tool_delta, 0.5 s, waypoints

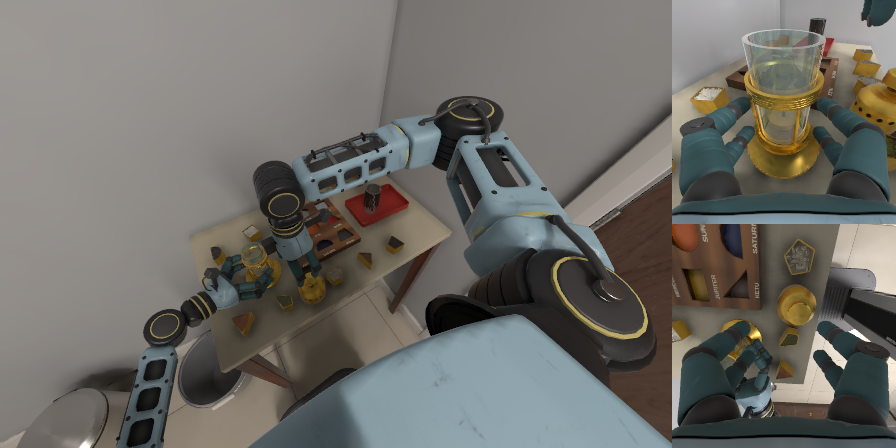R -87 448 253, 0 100 1, 58 1 -81, 69, tips 19 -42 131, 19 42 130, -19 43 131, -19 -43 131. L -210 539 291, 57 27 77, 80 0 -59, 68, tips 18 42 131, 19 -42 131, -19 -42 131, -19 43 131. Base. Head -33 50. Camera 588, 0 77 63, 100 0 0

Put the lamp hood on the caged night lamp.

R515521520499500481501t500500500i500501500m500500500r500500500 L500500500i500500500m500500500r500500500 B500500500
